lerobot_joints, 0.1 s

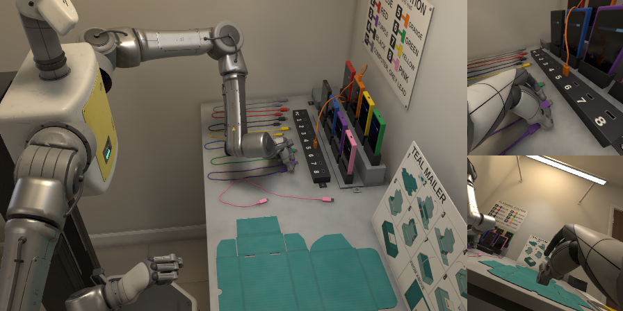R joints -14 68 -71 120 -110 -75 145, 280 -238 93, 84 31 -45, 48 -1 88, 9, tips 17 33 122, 18 68 124, 7 47 81, -11 44 71. L joints 76 39 -118 105 39 -85 -163, 651 214 3, 50 -7 -87, -14 -99 0, 8, tips 17 -33 122, 18 -68 123, 6 -46 80, -11 -44 71. Torso joints 803. Base. Camera 398 -912 1025, 3 76 -65, 100 -8 -4
{"right_j1.pos": -13.7, "right_j2.pos": 68.4, "right_j3.pos": -70.6, "right_j4.pos": 119.6, "right_j5.pos": -110.4, "right_j6.pos": -74.9, "right_j7.pos": 145.1, "right_grip.pos": 9, "right_thumb_x.pos": 16.7, "right_thumb_y.pos": 32.6, "right_thumb_z.pos": 122.0, "right_index_x.pos": 18.0, "right_index_y.pos": 68.4, "right_index_z.pos": 123.8, "right_middle_x.pos": 7.2, "right_middle_y.pos": 47.0, "right_middle_z.pos": 80.6, "right_ring_x.pos": -10.7, "right_ring_y.pos": 43.8, "right_ring_z.pos": 71.5, "left_j1.pos": 76.0, "left_j2.pos": 38.8, "left_j3.pos": -118.0, "left_j4.pos": 104.6, "left_j5.pos": 38.5, "left_j6.pos": -85.1, "left_j7.pos": -162.8, "left_grip.pos": 8, "left_thumb_x.pos": 16.9, "left_thumb_y.pos": -33.3, "left_thumb_z.pos": 121.8, "left_index_x.pos": 18.4, "left_index_y.pos": -68.5, "left_index_z.pos": 123.3, "left_middle_x.pos": 6.5, "left_middle_y.pos": -46.5, "left_middle_z.pos": 80.2, "left_ring_x.pos": -11.3, "left_ring_y.pos": -43.9, "left_ring_z.pos": 71.2, "t1.pos": 802.8, "forward.pos": 0.0, "left.pos": 0.0, "turn_left.pos": 0.0}

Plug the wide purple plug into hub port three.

{"right_j1.pos": -13.6, "right_j2.pos": 68.4, "right_j3.pos": -70.5, "right_j4.pos": 119.6, "right_j5.pos": -110.2, "right_j6.pos": -74.7, "right_j7.pos": 145.0, "right_grip.pos": 9, "right_thumb_x.pos": 16.9, "right_thumb_y.pos": 32.7, "right_thumb_z.pos": 122.0, "right_index_x.pos": 17.9, "right_index_y.pos": 68.3, "right_index_z.pos": 123.8, "right_middle_x.pos": 7.1, "right_middle_y.pos": 47.1, "right_middle_z.pos": 80.7, "right_ring_x.pos": -10.8, "right_ring_y.pos": 44.0, "right_ring_z.pos": 71.2, "left_j1.pos": 75.2, "left_j2.pos": 38.2, "left_j3.pos": -118.4, "left_j4.pos": 103.2, "left_j5.pos": 38.0, "left_j6.pos": -84.3, "left_j7.pos": -162.7, "left_grip.pos": 8, "left_thumb_x.pos": 16.8, "left_thumb_y.pos": -32.5, "left_thumb_z.pos": 122.4, "left_index_x.pos": 18.2, "left_index_y.pos": -68.7, "left_index_z.pos": 123.5, "left_middle_x.pos": 6.4, "left_middle_y.pos": -46.7, "left_middle_z.pos": 80.5, "left_ring_x.pos": -11.3, "left_ring_y.pos": -43.9, "left_ring_z.pos": 71.1, "t1.pos": 802.6, "forward.pos": -0.1, "left.pos": -0.1, "turn_left.pos": 0.0}
